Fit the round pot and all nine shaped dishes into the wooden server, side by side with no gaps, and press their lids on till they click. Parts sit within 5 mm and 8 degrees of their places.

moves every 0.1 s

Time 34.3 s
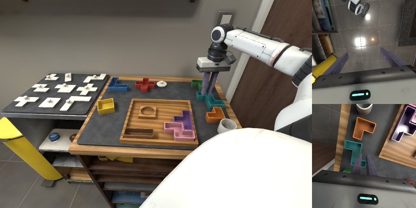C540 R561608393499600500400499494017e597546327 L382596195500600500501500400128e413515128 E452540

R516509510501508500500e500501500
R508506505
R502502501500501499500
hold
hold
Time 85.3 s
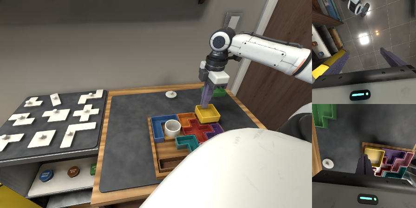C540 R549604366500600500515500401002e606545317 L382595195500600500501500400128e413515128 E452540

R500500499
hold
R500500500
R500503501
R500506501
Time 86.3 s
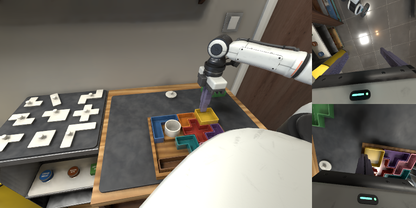C540 R549611367500600500515500401002e606545317 L382595195500600500501500400128e413515128 E452540

R500511500
R500508500
R500505500
hold
hold
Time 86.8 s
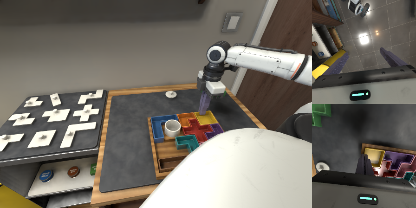C540 R549614367500600500515500401002e606545317 L382595195500600500501500400128e413515128 E452540

R500501500500500500512
hold
hold
hold
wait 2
R500489500
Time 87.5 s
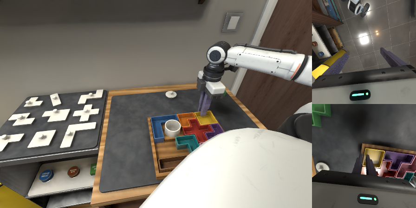C540 R549615367500600500515500401014e606545317 L382595195500600500501500400128e413515128 E452540

R502479502500502500500
R512479514500513502503
R523484527500525503500e500503499
R528490533500531504500e499504501
R528495535501532504500e499502501
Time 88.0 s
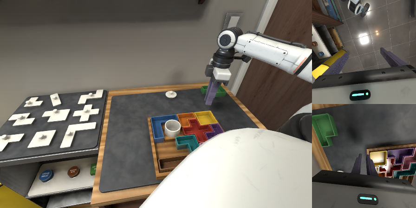C540 R558605377496600501483500402017e606546317 L382595195500600500501500400128e413515128 E452540

R529498536502532504500e498500503
R529499536502533504500e497499504
R530500536503533503500e496500505
R530501537504532502500
R530501537504532502500
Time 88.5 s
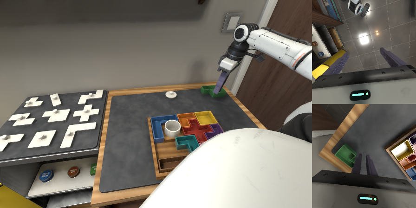C540 R574605396491599509428499430017e604546320 L382596195500600500501500400128e413515128 E452540

R530502537504533502500
R530505536504532501500
R529507534505530500500
R522509526504522500500
R514509516503514500500
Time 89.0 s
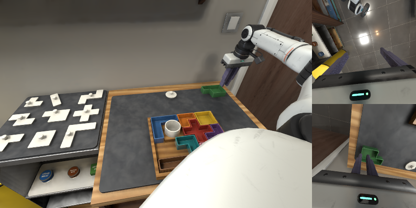C540 R589608414495598519402499479017e597544327 L382596195500600500501500400128e413515128 E452540

R507506508502507499500
R502502503
hold
hold
R500508500
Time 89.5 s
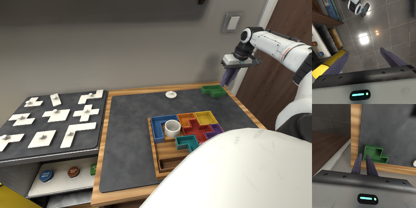C540 R591609416497598521401500485017e596544327 L382596195500600500501500400128e413515128 E452540

R500515501
R499514501
R499510500
R500507500
R501505500
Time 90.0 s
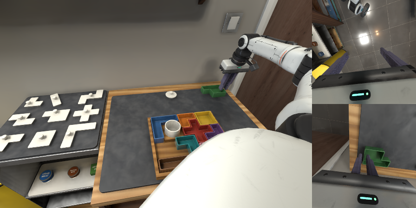C540 R591616417497598521401500485017e596544328 L382596195500600500501500400128e413515128 E452540

R500503500
hold
hold
R500500500500500500483
hold
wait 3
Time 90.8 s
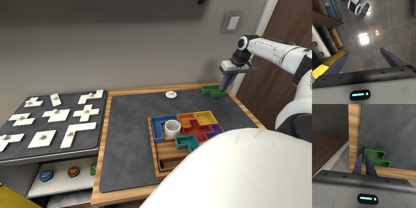C540 R591617417497598521401500485003e596544328 L382596195500600500501500400128e413515128 E452540

hold
hold
hold
R499489499500499500500
R496477496500496500500
R486468487500488500500
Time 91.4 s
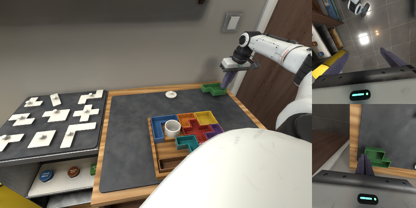C540 R590612416497598520402500482002e597544327 L382596195500600500501500400128e413515128 E452540

R476466478500479500500
R470473471500472501500e514506482
R465484466500467501500
R463493464499465500500
R462497463499465500500
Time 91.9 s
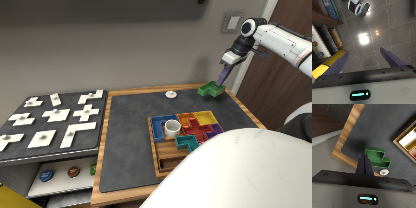C540 R574600400487598517425502434002e605546318 L382595195500600500501500400128e413515128 E452540

R462499462499465501500
R463500462499465501500e505504492
R463501462499465501500e502503497
R463501463499465501500e500501500
R464501462498465500500e498500503
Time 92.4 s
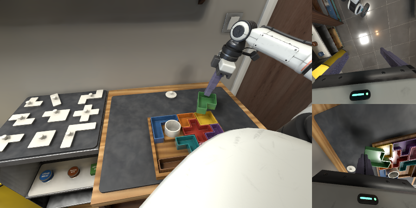C540 R553600379480598505481501402002e608547314 L382596195500600500501500400128e413515128 E452540

R464500462499466500500e497502504
R464500462499466501500
R464499462499465501500
R466500463499466500500
R466500463499466500500
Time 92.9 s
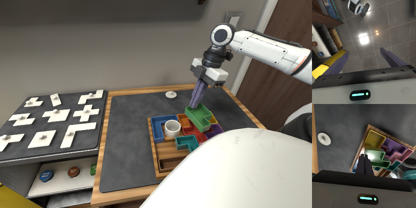C540 R534600359482598491546501411002e604546319 L382596195500600500501500400128e413515128 E452540

R466500463499466500500
R466500464499466500500
R466499464499466501500
R467499465499466501500
R467500464499466500500
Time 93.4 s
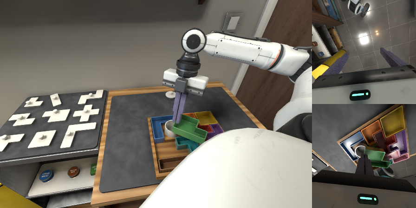C540 R515600338491598481591500459002e593543331 L382596195500600500501500400128e413515128 E452540

R467501465500467500500
R467502466500467501500e458491524
R470504468499469500500e459489522
R481509480499481500500e473495513
R493513492499493501500e490502504
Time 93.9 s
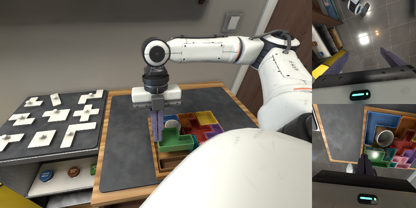C540 R500602322503598480599499514002e572538343 L382595195500600500501500400128e414515128 E452540

R499509499
R500503500500500500500
R500500500
hold
hold
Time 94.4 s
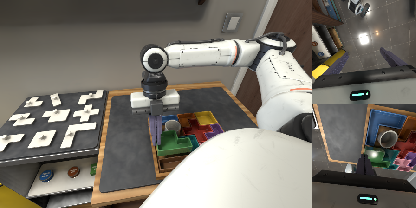C540 R499605321503598479599500515002e572540343 L382596195500600500501500400128e413515128 E452540

R500502500
R500505499
R500507499
R500507500
R500510500
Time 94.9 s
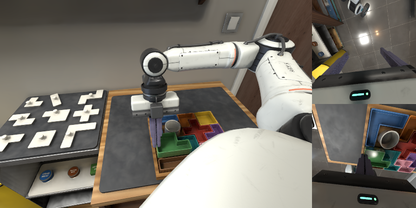C540 R499608321503598479599500515002e571541343 L382596195500600500501500400128e413515128 E452540

R500513500
R500513500
R500511500
R500508500
R500505500
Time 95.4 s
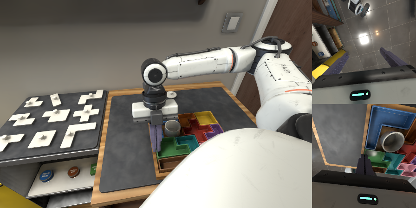C540 R499614321503598479599500515002e571542343 L382596195500600500501500400128e413515128 E452540

hold
hold
hold
R500500500500500500512
hold
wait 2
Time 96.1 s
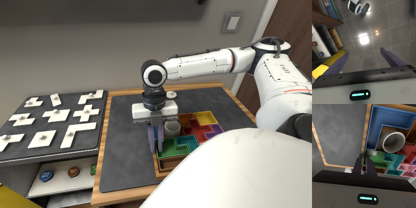C540 R499615321503598479599500515014e571542344 L382596195500600500501500400128e413515128 E452540

hold
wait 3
R500489500500500500515
R501479503500502500500
R504478519501510500500
R508482536502518500500
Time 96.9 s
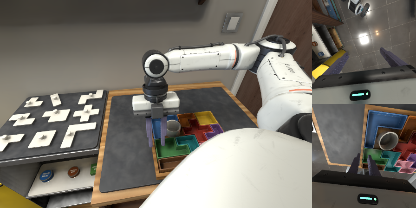C540 R500607327501598480600500505029e576541342 L382596195500600500501500400128e413515128 E452540

R510489545503521500500
R510495549503523499500
R510498550504524499500
R511500549504524499500
R511500549504523498500
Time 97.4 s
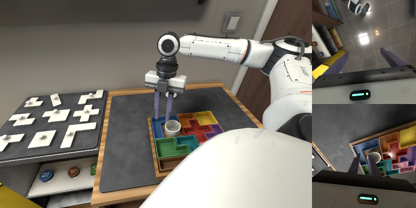C540 R505604351495599486594500465029e581542339 L382596195500600500501500400128e413515128 E452540

R511500550504523498500
R511500550504524498500
R511500549503524498500e493496503
R511501549503523497500e489496505
R511501550504523497500e485496507
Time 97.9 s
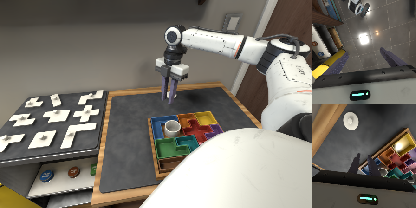C540 R512605378494600493568499427029e577541341 L382596195500600500501500400128e413516128 E452540

R512502550503524497500
R511503549503524497500
R511508547503523497500
R510513543503520497500
R507515530502514497500
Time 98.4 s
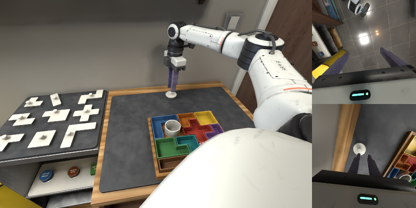C540 R518608405498600499531499405029e565540346 L382595195500600500501500400128e413515128 E452540

R503514517501508498500
R500509507
hold
hold
R500500500501500500500
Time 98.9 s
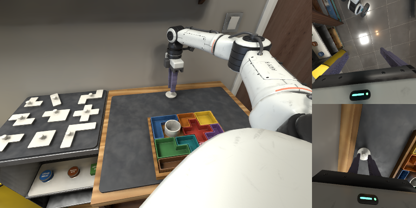C540 R519612409500600499524499403029e561541347 L382596195500600500501500400128e413515128 E452540

hold
hold
R500504500
R499510501
R499515501
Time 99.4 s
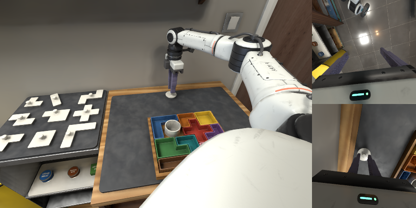C540 R519614409500600500523500403029e561542347 L382596195500600500501500400128e413515128 E452540

R500516500
R500512500
R500507500
hold
hold
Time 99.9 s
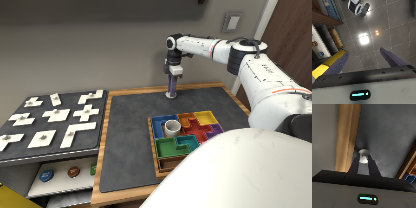C540 R519619409500600500524500403029e561544347 L382596195500600500501500400128e413515128 E452540

hold
R500500500500500500471
hold
hold
hold
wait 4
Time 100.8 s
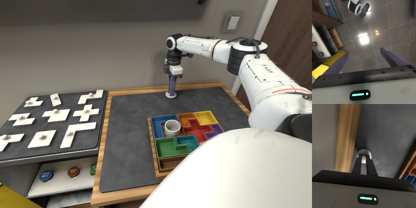C540 R519619409500600500524500403016e561544347 L382596195500600500501500400128e413515128 E452540

R500490499
R500479496
R499470484500499500500e516488495
R498466471500498500500e525486492
R498472461500497500500e529493490
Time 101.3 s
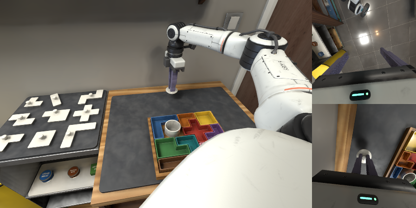C540 R518606400500600502526502403016e568539345 L382596195500600500501500400128e413515128 E452540

R498482455499496500500
R497491452498496500500
R496496450498497500500
R496499449498497500500
R496500449499496500500
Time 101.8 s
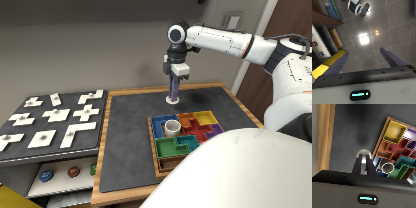C540 R517602373500600501532501405016e582541338 L382595195500600500501500400128e413515128 E452540

R497500449499496500500
R497500449498496500500
R496500450498496500500
R496500453499497500500
R498501464499497500500
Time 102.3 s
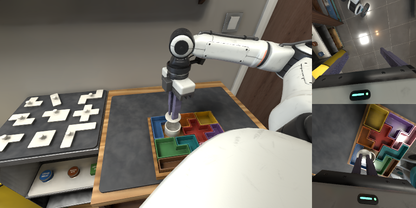C540 R515602346500600502540501408016e589542334 L382596195500600500501500400128e413515128 E452540

R499501476
R499500488
R499500496
hold
hold
R500505500
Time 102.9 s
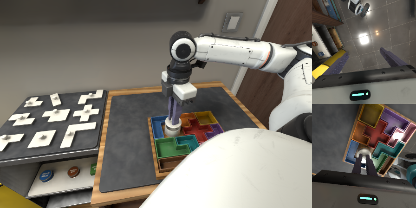C540 R515602342500600500540500408016e589542334 L382595195500600500501500400128e413515128 E452540

R500509500
R500509500
R500507500
R500506500
R500505500
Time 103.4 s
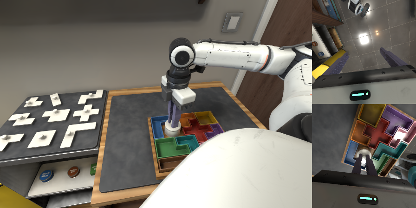C540 R515606342500600500540500408016e589543334 L382595195500600500501500400128e413515128 E452540

R500503500
hold
hold
R500508500
R500513500
R501513500
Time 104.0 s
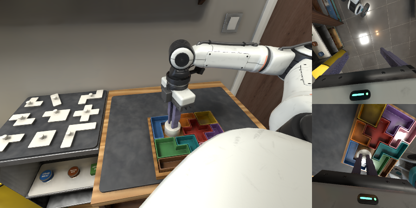C540 R514607343500600501540501408016e589543334 L382596196500600500501500400128e413515129 E452540

R501512500
R501507500
R501503499
R501502499
hold
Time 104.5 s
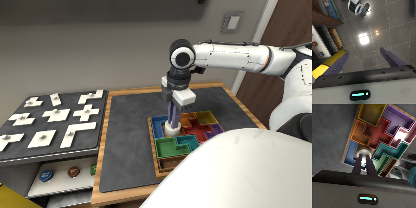C540 R515606342499600501540501408016e589543333 L382595195500600500501500400128e413515128 E452540

hold
R500501500499500499510
hold
hold
R501502499
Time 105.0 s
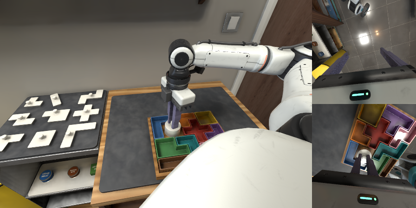C540 R514607342500600500540500408026e589543334 L382595195500600500501500400128e413515128 E452540

hold
hold
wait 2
R501490500
R501479500
R499476500
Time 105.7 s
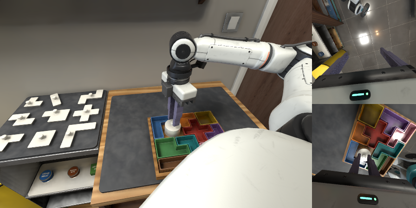C540 R515601342500600500540500408026e589542334 L382595195500600500501500400128e413515128 E452540

R499480500
R500488500
hold
hold
hold
B500500502
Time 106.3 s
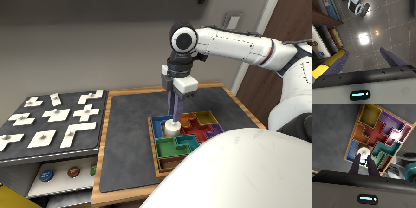C540 R515596342500600500540500408026e588541334 L382595195500600500501500400128e413515128 E452540

B500500509
B500500518
B500500526
R499500500 L500500499 B500500535
B500500543
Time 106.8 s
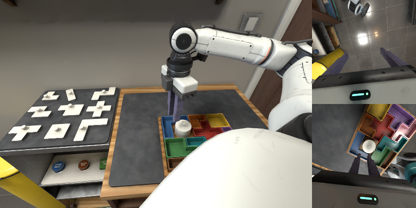C540 R514597342500600500540500408026e590541333 L382595195500600500501500400128e412515130 E452540

B500500551
R500500500500499500500 B500500557
R499500500 L500500499 B500500563
B500500568
B500500573
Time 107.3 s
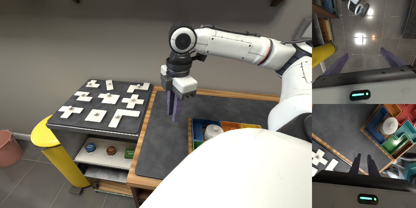C540 R514597342500600500541500409026e591541332 L382595195500600500501500400128e411515131 E452540

B500500576
B500500578
B500500579
B500500579
B500500578
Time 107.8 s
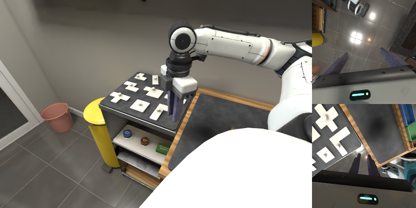C540 R514597342501600500541499409026e591541332 L382595195500600500501500400128e411515131 E452540

B500500576
B500500573
B500500569
B500500564
B500500558
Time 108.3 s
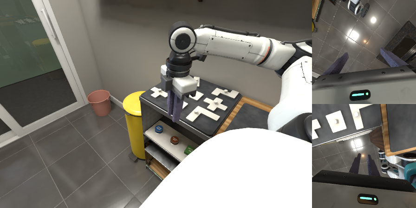C540 R514597342501600500541499409026e588541335 L382595195500600500501500400128e414515128 E452540

B500500552
B500500544
R501500500 B500500536
B500500528
L500500501 B500500519
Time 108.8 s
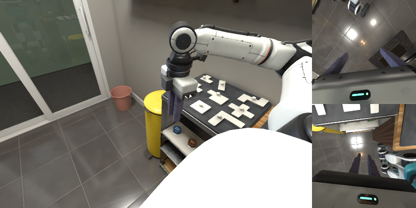C540 R514597342500600500541500409026e589541334 L382595195500600500501500400128e413515129 E452540

B500500510
R501500500 B502500501
B508500494
B516500487
B524500481
